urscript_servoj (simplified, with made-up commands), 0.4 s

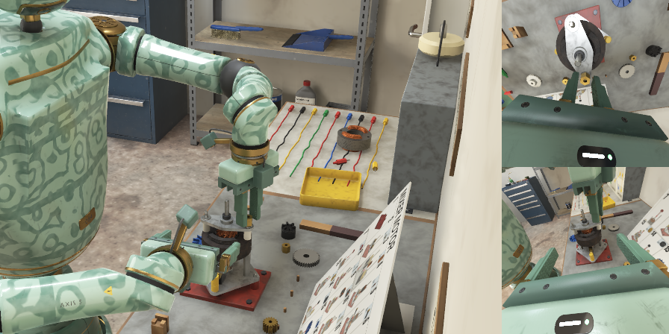R joints 63 60 -67 103 -54 62 -98, 455 -135 192, -4 95 -30, 100 4 0, 110. L joints 88 12 -76 88 123 -126 -87, 491 11 170, 1 -1 -100, 42 91 0, 25. Torso joints 300. Base. Camera 818 -995 823, -27 84 -46, 95 32 2
right: servoj([1.1022, 1.0444, -1.1647, 1.8021, -0.9413, 1.0767, -1.7140])
right: rq_move(0)
left: servoj([1.5317, 0.2011, -1.3231, 1.5293, 2.1390, -2.1936, -1.5154])
left: rq_move(197)
set_torso([0.300])
set_base([0.000, 0.000, 0.0000])

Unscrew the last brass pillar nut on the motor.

right: servoj([1.0987, 1.0423, -1.1658, 1.7980, -0.9410, 1.0774, -1.7188])
left: servoj([1.4105, 0.1585, -1.1688, 1.5226, 2.1465, -2.4144, -2.2978])
set_torso([0.302])
set_base([0.000, 0.000, 0.0002])
